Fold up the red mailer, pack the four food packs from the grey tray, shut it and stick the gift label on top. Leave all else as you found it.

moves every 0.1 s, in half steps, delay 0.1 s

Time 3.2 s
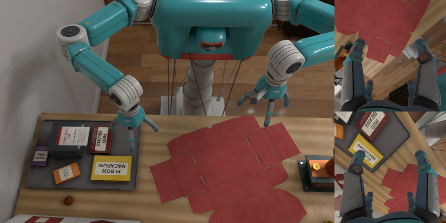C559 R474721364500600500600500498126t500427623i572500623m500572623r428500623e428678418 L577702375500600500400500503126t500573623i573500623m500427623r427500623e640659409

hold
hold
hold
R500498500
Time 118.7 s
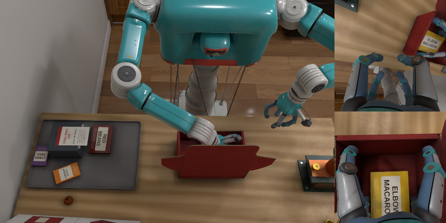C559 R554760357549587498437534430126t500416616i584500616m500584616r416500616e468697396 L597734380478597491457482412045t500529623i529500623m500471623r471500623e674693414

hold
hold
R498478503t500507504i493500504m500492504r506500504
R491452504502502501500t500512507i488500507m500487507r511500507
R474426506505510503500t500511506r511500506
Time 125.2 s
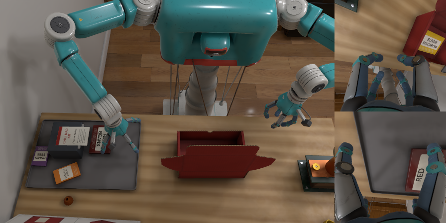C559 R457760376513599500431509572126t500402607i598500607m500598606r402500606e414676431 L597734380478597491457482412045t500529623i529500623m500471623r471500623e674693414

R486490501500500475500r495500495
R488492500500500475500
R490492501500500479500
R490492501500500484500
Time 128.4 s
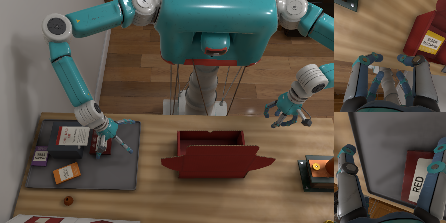C559 R454765376534594499435524572126t500417616i600500605m500598606r418500617e410682436 L597734380478597491457482412045t500529623i529500623m500471623r471500623e674693414

Ri491500508m500492507r507500504
Rt500502501
hold
Rt500494497i484500511m500486510r492500496
Rt500494497i482500512m500484510
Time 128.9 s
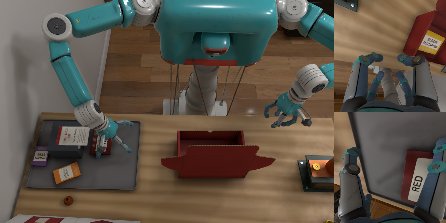C559 R454765376534594499435524572126t500420618i599500606m500597607r423500620e410682436 L597734380478597491457482412045t500529623i529500623m500471623r471500623e674693414

Ri480500513m500482511
Ri479500512m500481511
Ri478500512m500480511
Ri476500512m500479511
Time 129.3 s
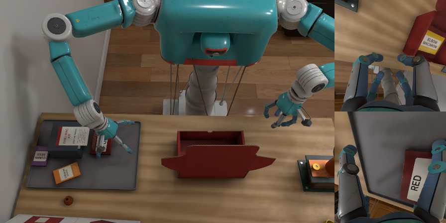C559 R453765376533594499435524572126t500415615i594500609m500593610r415500616e410682436 L597734380478597491457482412045t500529623i529500623m500471623r471500623e674693414

Ri475500512m500478511
Ri474500512m500477511
R504504505i473500513m500476512
R506502506i471500513m500475512
Ri470500513m500474512
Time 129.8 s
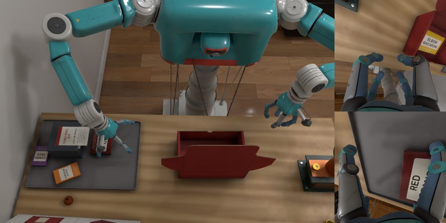C559 R453764376533595499435524572126t500414615i592500610m500591611r415500616e410682436 L597734380478597491457482412045t500529623i529500623m500471623r471500623e674694414

R504500505i469500513m500472512
Ri468500514m500471513
Ri467500514m500471513
Ri466500514m500470513
Ri464500514m500469514
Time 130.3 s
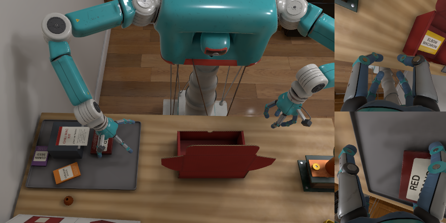C559 R454764376534594499435524572126t500414615i591500611m500590611r415500616e410682436 L597734380478597491457482412045t500529623i529500623m500471623r471500623e674693414

R503494504m500467514
R503484504i462500515m500466514
R502468501i462500514m500465514
R500456500i462500515m500464515
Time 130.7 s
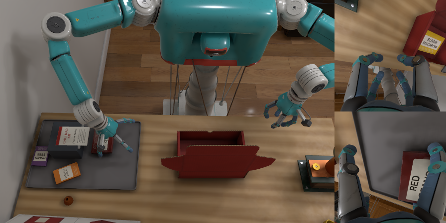C559 R454761376535594500435524572126t500414615i590500612m500591611r415500616e410681437 L597734380478597491457482412045t500529623i529500623m500471623r471500623e674693414

R499460502i461500515m500463515
R501474503i460500515m500461515
Ri459500515m500460516
R500494500i458500515m500459516
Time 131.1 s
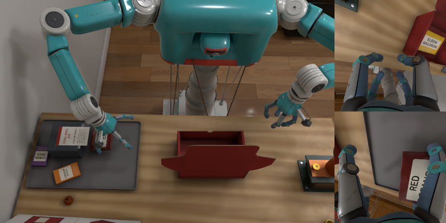C559 R454756376535594500435525572126t500414615i589500612m500591611r415500616e409679438 L597734380478597491457482412045t500529623i529500623m500471623r471500623e674693414

R499496502m500458516
Ri458500514m500457516
Rt500505503i480500510m500482510r505500503
Rt500506504i495500504m500496503
Ri499500501m500499500r505500503
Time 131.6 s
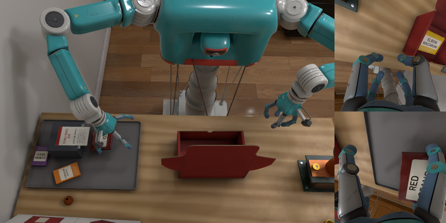C559 R454755376535594500435524572126t500417617i588500613m500591611r417500617e409678438 L597734380478597491457482412045t500529623i529500623m500471623r471500623e674693414

Rt500501500i495500503m500496503r502500501
Rt500503501i488500507m500491506r507500503
Rt500506502i482500510m500486508r512500505
Rt500507503i481500510m500484509r513500505
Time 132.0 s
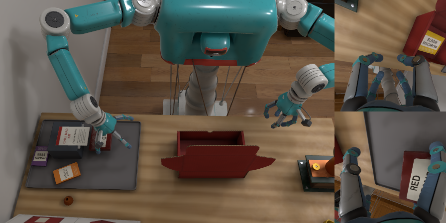C559 R454755376535594500435524572126t500421619i592500611m500593610r422500620e409679438 L597734380478597491457482412045t500529623i529500623m500471623r471500623e674693414

hold
Rt500503501i482500510m500485509r506500502
hold
hold
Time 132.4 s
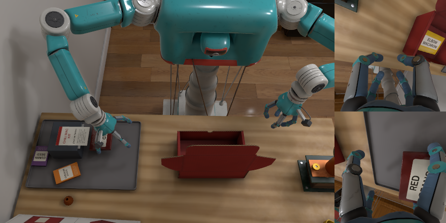C559 R454756376535594500435524572126t500428622i590500612m500592611r434500624e409679438 L597734380478597491457482412045t500529623i529500623m500471623r471500623e674693414

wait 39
R502496501
R513490501e506488494
R529484502e508486490
R543478501
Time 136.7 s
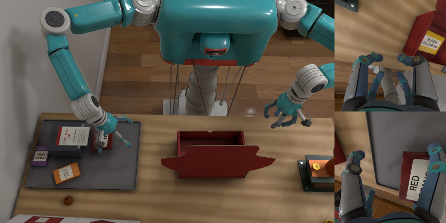C559 R457754376535594500435524572126t500428622i590500612m500592611r435500624e410677437 L597734380478597491457482412045t500529623i529500623m500471623r471500623e674694414

R555470501499498502500
R564462504499490502500
R569454508500482500500
R577448513500470500500
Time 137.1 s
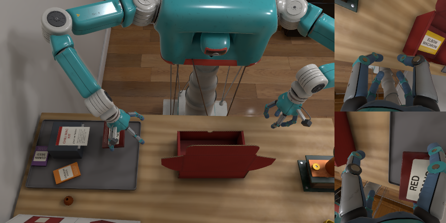C559 R471747377535594502430524567126t500428622i590500612m500592611r435500624e413674433 L597734380478597491457482412045t500529623i529500623m500471623r471500623e674693414

R584446515500460500500
R590454511500452500500
R595466507500448500500e557492435
R605476501500442500500e574496425
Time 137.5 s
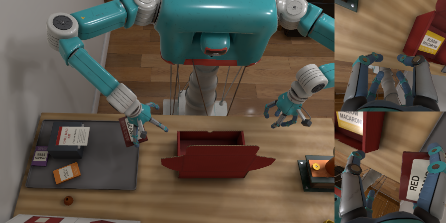C559 R490738379532594514411524539126t500428622i590500612m500592611r435500624e423672421 L597734380478597491457482412045t500529623i529500623m500471623r471500623e674693414

R611482498500436500500e591506418
R617488496500432500500e607510420
R615490495500430500500e615512429
R609494494500430500500e620514441
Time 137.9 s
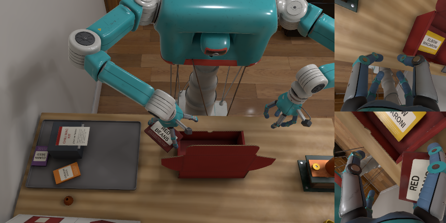C559 R515735379520594528403524490126t500428622i590500612m500592611r435500624e446674404 L597734380478597491457482412045t500529623i529500623m500471623r471500623e674694414

R602498493498432499500e622514454
R597508490499434497500
R588516490500438500500
R566524493500452500500
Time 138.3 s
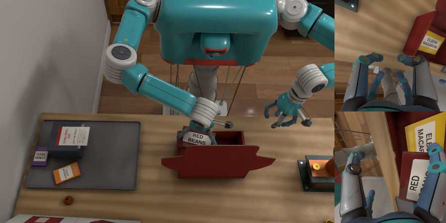C559 R538738376503594535423524441126t500428622i590500612m500592611r435500624e473679396 L597734380478597491457482412045t500529623i529500623m500471623r471500623e674693414

R540530495498470499500
R515544497
R503554499500498500500
R499556502500500500500
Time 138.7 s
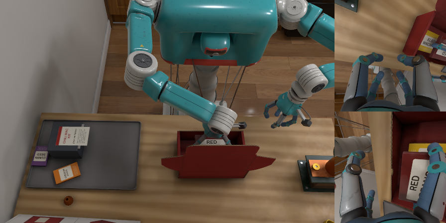C559 R541749375500593535429525434126t500428622i590500612m500592611r435500624e482685395 L597734380478597491457482412045t500529623i529500623m500471623r471500623e674693414

R499554502
R501542503
R501530503
R499520502
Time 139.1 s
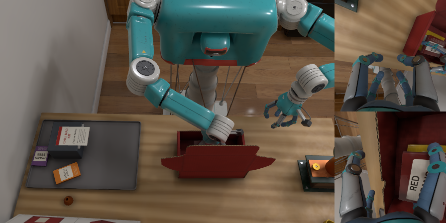C559 R541758375500594535429525434126t500428622i590500612m500592611r435500624e483691395 L597734380478597491457482412045t500529623i529500623m500471623r471500623e674693414

R499512502i483500509m500485509
R501506503t500493497i490500506m500491506r491500497
R501500503t500481490i502500500m500501500r476500489
Rt500475484i509500494m500507495r468500482
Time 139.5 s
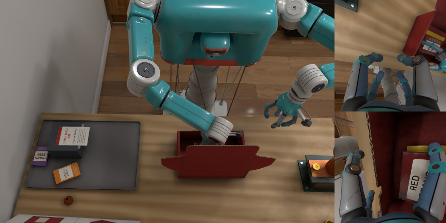C559 R541760375500594535429525434126t500420618i592500611m500593610r426500622e483692395 L597734380478597491457482412045t500529623i529500623m500471623r471500623e674693414

Rt500480486i509500493m500507494r474500483
Ri507500494m500506495
Ri503500497m500503497
Rt500499499m500501499r498500498
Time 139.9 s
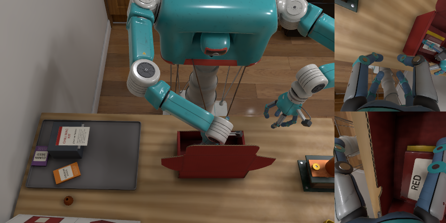C559 R541760375500594535429524434126t500401605i600500605m500599606r402500606e483692395 L597734380478597491457482412045t500529623i529500623m500471623r471500623e674693414

Ri499500501
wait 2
R500482500
R500462500t500505503i496500503m500495503r505500503
R494442499t500512510i488500509m500487509r513500509
R488430498498498499500t500512509i488500509m500487509r513500509
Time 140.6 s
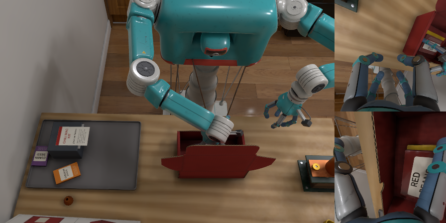C559 R541753375500594535429524434126t500406608i596500608m500593610r407500610e482688395 L597734380478597491457482412045t500529623i529500623m500471623r471500623e674693414

R474426493497498501500t500509507i488500508m500488508r512500508
R462432486497496501500t500508505i490500507m500488508r512500508
R444456478495496502500t500513508i490500506m500488507r512500507
R426480472494494503500t500512508i487500508m500488506r512500506e450478507
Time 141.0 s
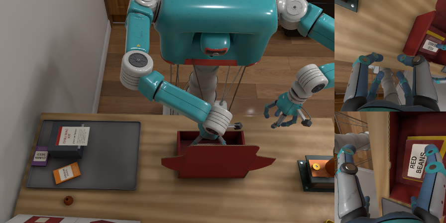C559 R535740372499595533431523432126t500416616i584500617m500581618r420500619e474680396 L597734380478597491457482412045t500529623i529500623m500471623r471500623e674693414

R410494468492492502500t500510506i487500506m500489504r512500504e443482507
R400496465492490502500t500509503i488500504m500490502r510500502
R389496461492490502500t500508501i488500502
R380498461489490503500t500507500i495500500m500495500r504500500
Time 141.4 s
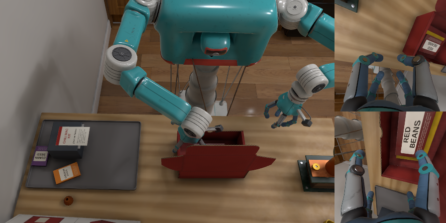C559 R514739365495596527435517426124t500430624i569500623m500567623r433500624e460678398 L597734380478597490457482412045t500529623i529500623m500471623r471500623e674693414

R374498459488490505500t500505500i496500500m500496500r504500500
R368498461488488505500t500501500i497500500m500496500r504500500
R362496464488488505500t500501500i496500500
R359496465488488505500t500502500
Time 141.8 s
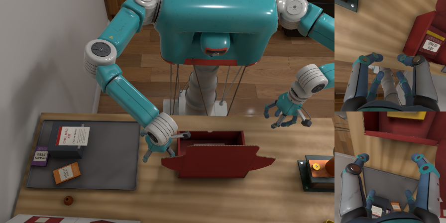C559 R481739354490598516442507419113t500435624i563500624m500562623r438500624e445677404 L597734380478597491457482412045t500529623i529500623m500471623r471500623e674693414

R360498468487486507500t500501500i499500500m500499500
R359498469489486508500t500504501i494500501m500492501r507500501
R363496471490488506500t500502500i500500499m500500499r500500499e458498529
R367498476490488506500t500503500i495500501m500495501r504500501e464498528
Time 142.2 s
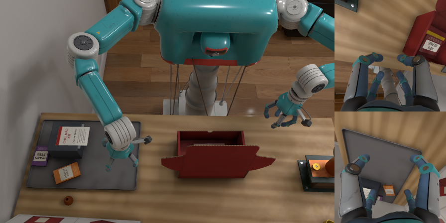C559 R453739347485599508449499414107t500438624i559500624m500558624r441500624e433677411 L597734380478597491457482412045t500529623i529500623m500471623r471500623e674693414

R374496480489488508500t500500499i503500499m500504499r497500499
R379496483489490508500m500503500
R389496486490490506500
R400498490493490505500
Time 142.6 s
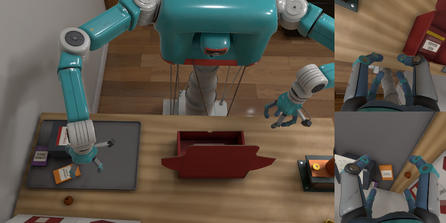C559 R425739343480598498456489411108t500439623i560500623m500560623r440500623e427678415 L597734380478597491457482412045t500529623i529500623m500471623r471500623e674693414

R413498492493492505500r499500500
R425500495493494505500
R442514497495494504500
R458528497496496503500
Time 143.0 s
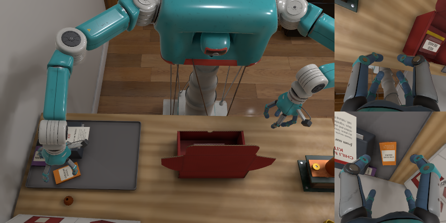C559 R407740341477597492462483409109t500439623i561500623m500561623r439500623e425681417 L597734380478597491457482412045t500529623i529500623m500471623r471500623e674693414

R476540498
R490540501
R496522503
R499504502
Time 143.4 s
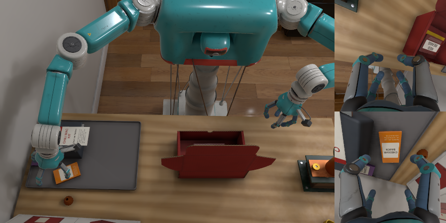C559 R402749341476597491463482409109t500439623i561500623m500561623r439500623e425686416 L597734380478597491457482412045t500529623i529500623m500471623r471500623e674693414

hold
hold
R502524501500498500500
R502550501
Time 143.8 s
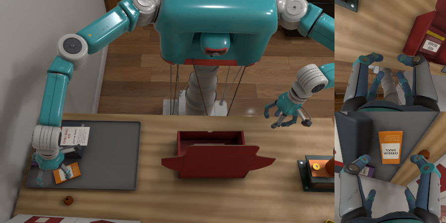C559 R402751340476597491464482408109t500439623i561500623m500561623r439500623e425687416 L597734380478597491457482412045t500529623i529500623m500471623r471500623e674693414

R499556502
R499546502
R501536503
R499524502
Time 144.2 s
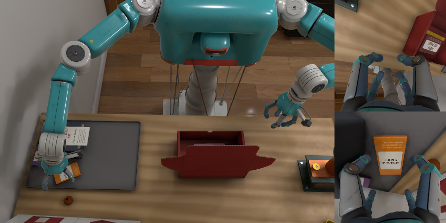C559 R402762340476597491464482408109t500439623i561500623m500561623r439500623e427693415 L597734380478597491457482412045t500529623i529500623m500471623r471500623e674693414

R500512500
R502504501
hold
R499504502
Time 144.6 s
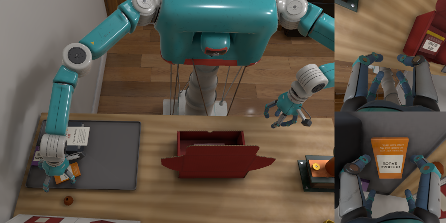C559 R402763340477597490464482408109t500439623i560500623m500561623r439500623e427694414 L597734380478597491457482412045t500529623i529500623m500471623r471500623e674693414

Rt500504500i495500501m500497500r504500500
Rt500512500i487500501m500489500r512500500
Rm500489500r512500500
R498502503501500503500t500508500i487500501m500489500r512500500
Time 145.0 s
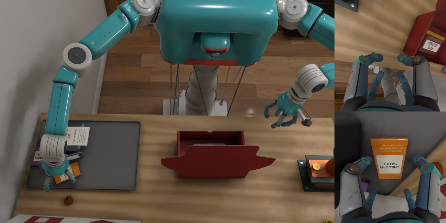C559 R402763340477597490464482408092t500448623i554500623m500553623r447500623e427694414 L597734380478597491457482412045t500529623i529500623m500471623r471500623e674693414

R498502503t500504500i488500500m500489500r512500500
Rt500503500i488500500m500489500r506500500
Rt500505500i495500500m500495500r505500500
Rt500494500i501500500m500495500r504500500
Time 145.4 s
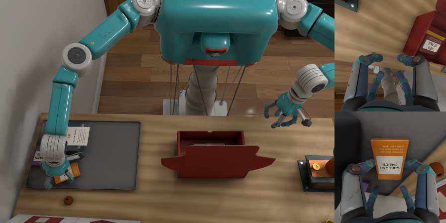C559 R402764340476597490464482408077t500452623i545500623m500542623r457500623e427694414 L597734380478597491457482412045t500529623i529500623m500471623r471500623e674693414

Rt500499500i495500500m500496500r506500500
Rt500504500i489500499m500491499r510500499
Rt500508500i484500498m500488498r513500498
Rt500508500i487500498
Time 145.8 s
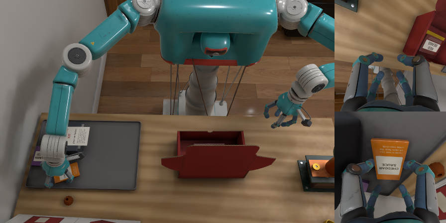C559 R402764340476597490464482408071t500451623i541500623m500535623r466500622e427694414 L597734380478597491457482412045t500529623i529500623m500471623r471500623e674693414

R499502502t500513498i485500497m500489497r511500497
Rt500513499
R499502502i486499498r505500499
R499502502i486499498m500498500r502500500
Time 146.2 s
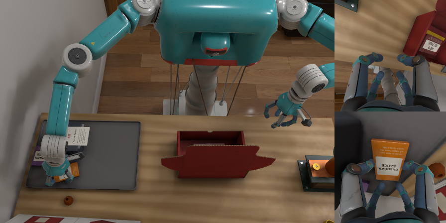C559 R402764340476597491464482408059t500451623i540500623m500524620r476500620e427694414 L597734380478597491457482412045t500529623i529500623m500471623r471500623e674693414

hold
Rt500510499i489499498m500503501r497500501
Ri489498498
Ri490498499m500503501
Rt500510500i489498499
R499498502i489498498
R499492502i488497498m500499500
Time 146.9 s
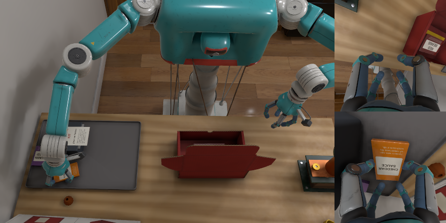C559 R402764340476597491464482408062t500451623i540500623m500527621r474500621e427694414 L597734380478597491457482412045t500529623i529500623m500471623r471500623e674693414

R499476502t500511500i487497498r501500500
R499460502t500513499i485497497m500497499r503500499
R500456500i485497497
R499464502i485497497
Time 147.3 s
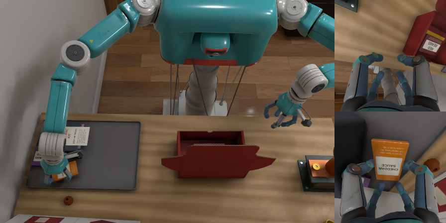C559 R402758340476597490464482408060t500452623i540500623m500525621r476500620e426691415 L597734380478597491457482412045t500529623i529500623m500471623r471500623e674693414

R502478501t500512499i486496497
Rt500511499i487496497m500501500r499500500
Ri487496497
Ri488496498r498500501
Ri488496498
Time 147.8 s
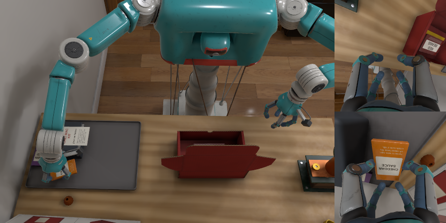C559 R402755340476597490464482408060t500452623i540500623m500526621r475500621e426689415 L597734380478597491457482412045t500529623i529500623m500471623r471500623e674693414

Ri487496497r500500501
R499498502i487496498m500499500r501500500
Ri487496498
Ri488496498m500500501
R501498503i488496498m500501500r499500500
Rt499510499i489496498
Ri490496498m500502500r498500500
R501484503t499509499i490496498
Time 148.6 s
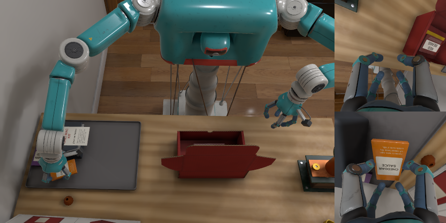C559 R402756340476597491464482408061t500452623i541500623m500526621r474500621e425690415 L597734380478597491457482412045t500529623i529500623m500471623r471500623e674693414

R505464503i489496498
R516444504t499510499i488496498m500499500
R534426505500502500500i488495498m500499500r501500500
R552430509500504500500i488495498
